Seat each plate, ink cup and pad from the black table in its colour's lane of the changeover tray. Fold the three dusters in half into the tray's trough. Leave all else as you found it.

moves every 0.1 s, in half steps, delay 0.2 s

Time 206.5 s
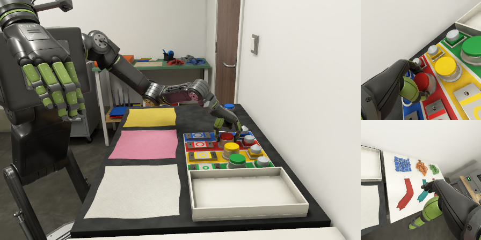C522 R446532360499600500577501436096t515488623i521606624m504606625r487607622l472604602e361516352 L544608472503600500400503496049t516486624i524422625m507423625r490457555l478458551e469580528

hold
L496500501
hold
L498496501
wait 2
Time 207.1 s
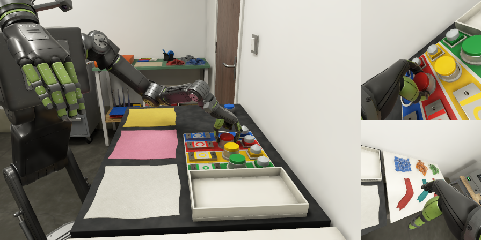C522 R446533360499600500577501436096t515488623i521606624m504606625r487607622l472604602e361516352 L544608472502600500400502496049t516486624i524422625m507423625r490457556l478458551e469580528

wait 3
L497498500t502480497i498511499m500510498
Lt501491499i499505499m500505499
Lt500501500i500499500m500499500
Lt500503500i500497500m500498500
Lt500504500i500496500m500496500
Lt500511500i500488500m500488500r500501502l500501501
Lt500509500i500490500m500488500r500502506l501502505
Lt499506500i500493500m500492500r500502505l500501504
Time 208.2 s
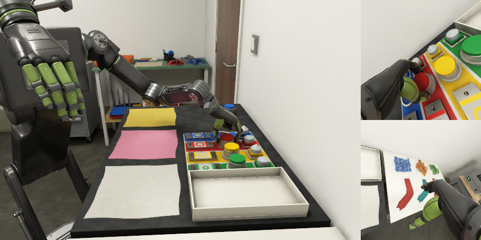C522 R446532360499600500577501436096t515488623i521606624m504606625r487607622l472604602e361516352 L544609472503600500400503496060t516491624i524416625m507417625r490457556l478458551e469580528

Lt499501500r500503505l501502504
Lr500502504l501501505
Ll501501504
hold
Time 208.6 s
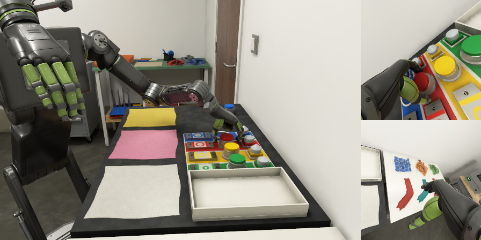C522 R446532360499600500577501436096t515488623i521606624m504606625r487607622l472604602e361516352 L544609472503600500400503496073t515497624i524410625m507409625r490460562l478461556e469580528

Lr500499501l500500501
L498490501r500499501
L498482501r500499501
L498472501r500500501
L498466501
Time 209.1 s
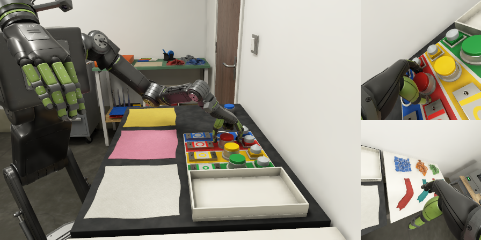C522 R446532360499600500577501436096t515488623i521606624m504606625r487607622l472604602e361516352 L544608472503600500400503496073t515497624i524410625m507409625r490460565l479461559e469580528

L498460501
L498458501
L498468501
L498476501
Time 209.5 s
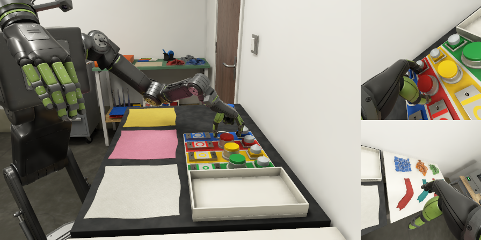C522 R446532360499600500577501436096t515488623i521606624m504606625r487607622l472604602e361516352 L544601472503600500400503496073t515497624i524410625m507409625r491460566l479461559e471578528

L497486500
hold
hold
hold
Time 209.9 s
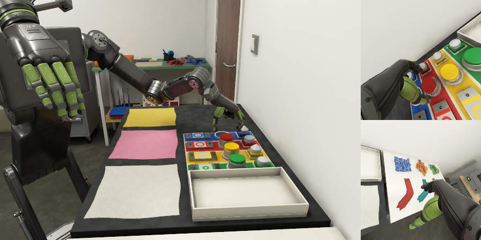C522 R446532360499600500577501436096t515488623i521606624m504606625r487607622l472604602e361516352 L544597472503600500400503496073t515497624i524410625m507409625r491460566l479461559e472577527

hold
L503496518t500501500i500499500m500499500
L506496535
L509498550
L510498559
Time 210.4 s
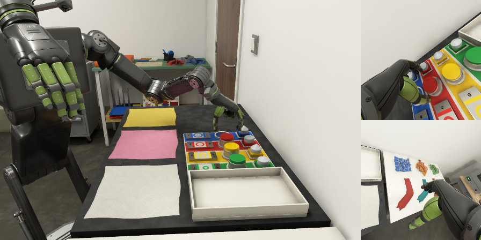C522 R446533360499600500577501436096t515488623i521606624m504606625r487607622l472604602e361516352 L545596476503600500400503496074t515498624i524409625m507409625r491460566l479461559e472577530

L512498565
L514498568
L514498568
L513498570
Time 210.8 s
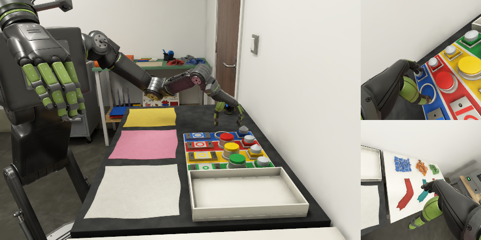C522 R446532361499600500577501436096t515488623i521606624m504606625r487607622l472604602e361516352 L547597488503600500400503496074t515498624i524409625m507409625r491460566l479461559e470576537

L513498570
L513496567
L513496567
L513498570
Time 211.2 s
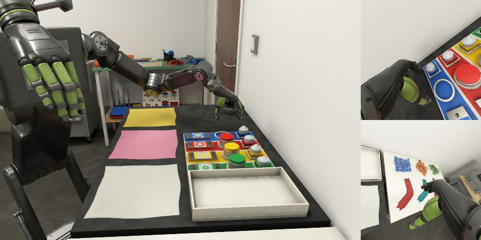C522 R446532361499600500577501436096t515488623i521606624m504606625r487607622l472604602e361516352 L551597505503600500400503496074t515498624i524409625m507409625r491460566l479461559e467572549

L513498570
L513496570
L512496568
L512498568e491482529
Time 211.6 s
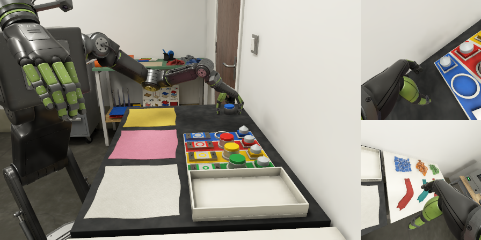C522 R446532361499600500577501436096t515488623i521606624m504606625r487607622l472604602e361516352 L554597520503600500400503496074t515498624i524409625m507409625r491460566l479461559e464569557

L513498570
L513496570
L513498567
L513498570
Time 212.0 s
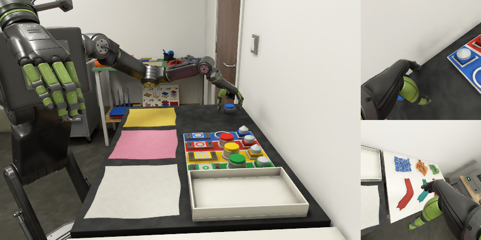C522 R446532361499600500577501436096t515488623i521606624m504606625r487607622l472604602e361516352 L557597535503600500400503496074t515498624i524409625m507409625r491460566l479461559e461566562

L512496568
L512496568
L513496567
L513498567
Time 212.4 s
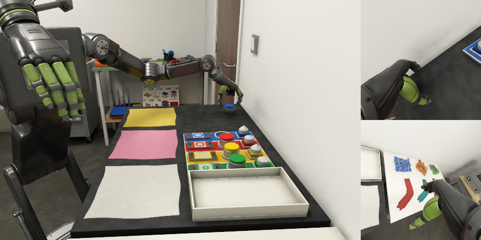C522 R446532361499600500577501436096t515488623i521606624m504606625r487607622l472604602e361516352 L559597548503600500400503496074t515498624i524409625m507409625r491460566l479461559e460564565

L512500565
L510502562500500500500
L506518547
L503536528
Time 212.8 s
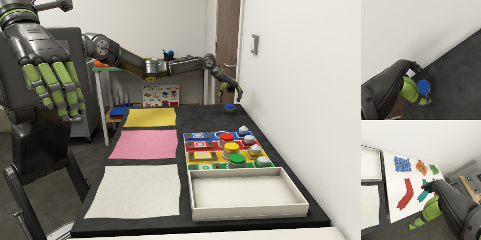C522 R446532361499600500577501436096t515488623i521606624m504606625r487607622l472604602e361516352 L562597563503600500400503496074t515498624i524409625m507409625r491460566l479461559e461561566

L500548510
L497550502
L497542500
L497528500
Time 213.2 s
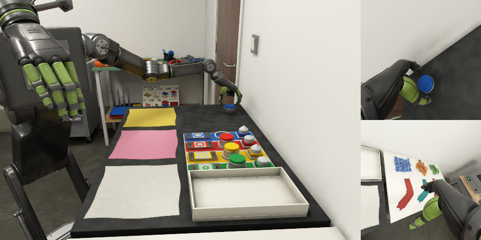C522 R446532361499600500577501436096t515488623i521606624m504606625r487607622l472604602e361516352 L563606568502600500400502496074t515498624i524409625m507409625r491460566l479461559e462561565

L497512500
hold
hold
Lt500495500i500505500m500505500
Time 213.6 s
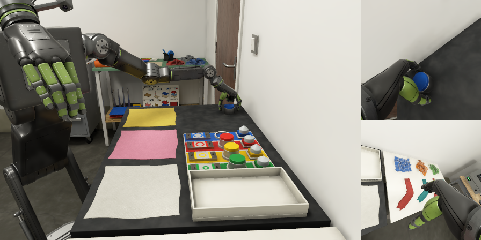C522 R446532361499600500577501436096t515488623i521606624m504606625r487607622l472604602e361516352 L563612568503600500400503496074t515498624i524409625m507409625r491460566l479461559e462564563

hold
Li500505500m500505500
Lt500496500i500505500m500505500
Lt500496500i500505500m500505500
Lt500496500i500505500m500505500
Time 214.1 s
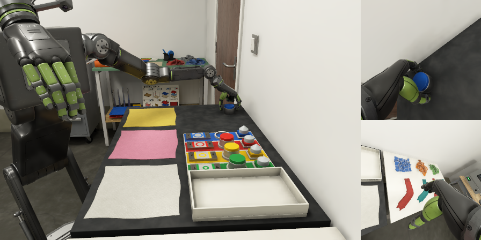C522 R446532361499600500577501436096t515488623i521606624m504606625r487607622l472604602e361516352 L563612568503600500400503496065t515493624i524414625m507414625r491460566l479461559e462564563

Lt500496500i500505500m500505500
Lt500496500i500505500m500505500
Lt500496500i500505500m500505500
Lt500496500i500499500m500505500
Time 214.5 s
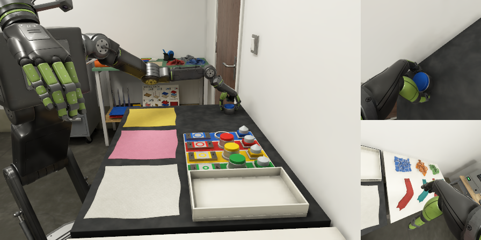C522 R446532361499600500577501436096t515488623i521606624m504606625r487607622l472604602e361516352 L564612568503600500400503496053t515488624i524420625m507420625r491460566l479461559e462564563

Lt500493500i499503500m500503500
Lt501485498i499507499m500506498r500500498l500500498
Lt502478496i499512498m499509497r500500497l501500497
Lm499510497
Lt502477496i499513498m500512497r500500497l501499497
Lr500500497
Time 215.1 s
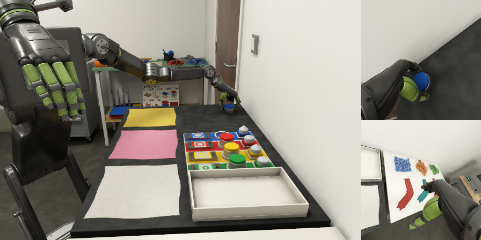C522 R446532361499600500577501436096t515488623i521606624m504606625r487607622l472604602e361516352 L563612568503600500400503496049t515486624i524422625m506422625r491460563l479461557e462564563

Ll500500498
L496494501r499500497l500500498
L496482501
L497466500t501477496r500499497l500499498
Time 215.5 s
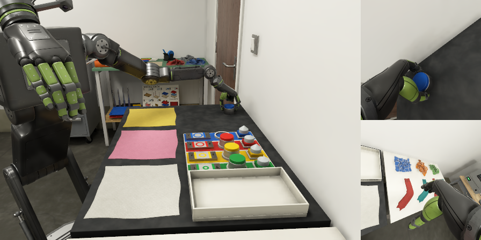C522 R446532361499600500577501436096t515488623i521606624m504606625r487607622l472604602e361516352 L563612568503600500400503496049t515486624i524422625m507423625r491460560l479461554e462564563

L499448498
L496440498
L494442492r499499499l500499499
L492450481
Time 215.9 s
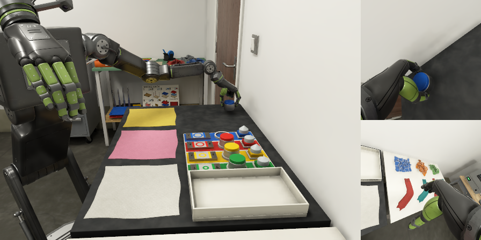C522 R446532361499600500577501436096t515488623i521606624m504606625r487607622l472604602e361516352 L563603568503600500400503496049t515486624i524422625m507423625r491460557l479460552e462561565

L488464467
L484480453r500498499l500499499
L479492443
L479494439
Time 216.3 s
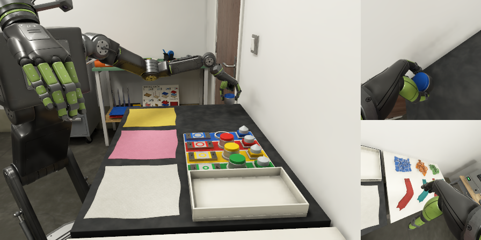C522 R446532361499600500577501436096t515488623i521606624m504606625r487607622l472604602e361516352 L562596561503600500400503496049t515486624i524422625m507423625r490459557l478458551e461561567

L479496439
L479496439
L480496438e501506494
L479494436
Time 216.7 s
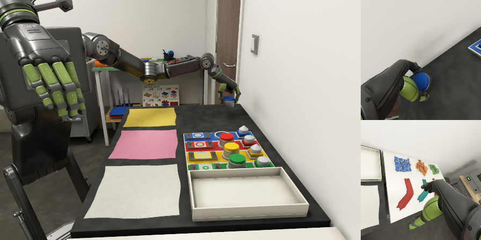C522 R446532361499600500577501436096t515488623i521606624m504606625r487607622l472604602e361516352 L558596550503600500400503496049t515486624i524422625m507423625r490457556l478458551e460563566

L479496439
L480496438
L480496438
L479494439
